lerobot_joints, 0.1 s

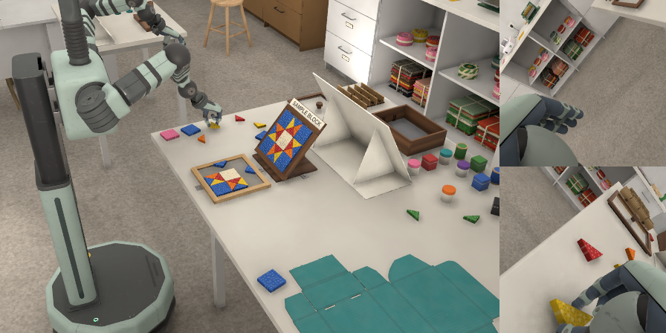R joints 114 -14 51 91 52 14 12, 505 74 872, 0 1 -100, 100 6 0, 10, tips 13 23 105, 13 54 106, 5 37 59, -8 34 52. L joints 164 77 39 118 77 5 -45, 441 400 1050, -1 0 -100, -99 -17 1, 81, tips 13 10 103, 18 -89 104, 3 -89 105, -11 -90 102. Torso joints 723. Base. Camera 3 -1663 1929, 29 77 -57, 94 -35 0
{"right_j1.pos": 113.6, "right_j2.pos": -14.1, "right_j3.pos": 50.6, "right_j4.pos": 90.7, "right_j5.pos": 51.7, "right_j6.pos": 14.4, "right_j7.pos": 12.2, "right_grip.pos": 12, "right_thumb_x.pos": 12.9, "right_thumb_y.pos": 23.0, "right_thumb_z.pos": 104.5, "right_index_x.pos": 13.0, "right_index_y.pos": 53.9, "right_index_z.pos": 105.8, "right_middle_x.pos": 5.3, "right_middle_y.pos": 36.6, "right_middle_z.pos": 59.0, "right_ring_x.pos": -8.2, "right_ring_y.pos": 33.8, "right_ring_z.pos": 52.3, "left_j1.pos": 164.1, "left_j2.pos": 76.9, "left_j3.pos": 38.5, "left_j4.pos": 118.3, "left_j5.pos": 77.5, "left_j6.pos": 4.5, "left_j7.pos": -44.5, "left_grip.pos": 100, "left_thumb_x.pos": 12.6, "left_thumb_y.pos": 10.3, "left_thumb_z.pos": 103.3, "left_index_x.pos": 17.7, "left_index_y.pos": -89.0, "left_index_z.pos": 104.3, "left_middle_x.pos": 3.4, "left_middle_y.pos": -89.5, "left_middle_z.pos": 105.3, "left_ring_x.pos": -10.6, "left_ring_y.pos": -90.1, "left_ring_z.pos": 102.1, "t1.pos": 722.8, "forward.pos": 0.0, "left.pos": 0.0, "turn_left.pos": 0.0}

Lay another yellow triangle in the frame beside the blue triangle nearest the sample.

{"right_j1.pos": 118.6, "right_j2.pos": -8.6, "right_j3.pos": 51.5, "right_j4.pos": 96.9, "right_j5.pos": 48.9, "right_j6.pos": 13.7, "right_j7.pos": 7.7, "right_grip.pos": 0, "right_thumb_x.pos": 13.5, "right_thumb_y.pos": 28.5, "right_thumb_z.pos": 103.5, "right_index_x.pos": 13.5, "right_index_y.pos": 48.6, "right_index_z.pos": 104.9, "right_middle_x.pos": 5.3, "right_middle_y.pos": 36.6, "right_middle_z.pos": 57.5, "right_ring_x.pos": -8.2, "right_ring_y.pos": 34.8, "right_ring_z.pos": 50.8, "left_j1.pos": 164.0, "left_j2.pos": 76.7, "left_j3.pos": 38.6, "left_j4.pos": 118.5, "left_j5.pos": 77.4, "left_j6.pos": 4.5, "left_j7.pos": -44.2, "left_grip.pos": 100, "left_thumb_x.pos": 12.6, "left_thumb_y.pos": 10.3, "left_thumb_z.pos": 103.3, "left_index_x.pos": 17.8, "left_index_y.pos": -89.0, "left_index_z.pos": 104.3, "left_middle_x.pos": 3.4, "left_middle_y.pos": -89.5, "left_middle_z.pos": 105.3, "left_ring_x.pos": -10.6, "left_ring_y.pos": -90.1, "left_ring_z.pos": 102.1, "t1.pos": 722.8, "forward.pos": 0.0, "left.pos": 0.0, "turn_left.pos": 0.0}
